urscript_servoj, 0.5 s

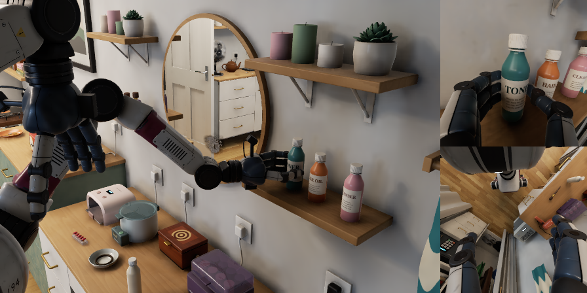R joints 161 0 75 63 -22 -110 -24, 316 47 235, 0 0 -100, 0 100 0, 126, tips 0 -75 145, 23 74 147, 0 74 147, -23 74 147. L joints 154 30 -17 100 -20 43 88, 685 548 60, 97 26 -1, 26 -97 0, 38, tips 0 29 145, 23 -27 147, 0 -27 147, -23 -27 147. Torso joints 252. Camera 596 -452 487, -10 93 -35, 99 11 0
servoj([2.8085, 0.0010, 1.3111, 1.0962, -0.3788, -1.9223, -0.4132]) # right
rq_move(0) # right
set_thumb([0.000, -0.075, 0.145]) # right
set_index([0.023, 0.074, 0.147]) # right
set_middle([0.000, 0.074, 0.147]) # right
set_ring([-0.023, 0.074, 0.147]) # right
servoj([2.6922, 0.5182, -0.2918, 1.7389, -0.3568, 0.7568, 1.5317]) # left
rq_move(178) # left
set_thumb([0.000, 0.029, 0.145]) # left
set_index([0.023, -0.027, 0.147]) # left
set_middle([0.000, -0.027, 0.147]) # left
set_ring([-0.023, -0.027, 0.147]) # left
set_torso([0.252])

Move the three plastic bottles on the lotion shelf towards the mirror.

servoj([2.7410, 0.3815, -0.3641, 1.8560, -0.0705, 0.8235, 1.4519]) # left
rq_move(208) # left
set_thumb([0.000, 0.016, 0.140]) # left
set_index([0.023, -0.019, 0.145]) # left
set_middle([0.000, -0.019, 0.145]) # left
set_ring([-0.023, -0.019, 0.145]) # left
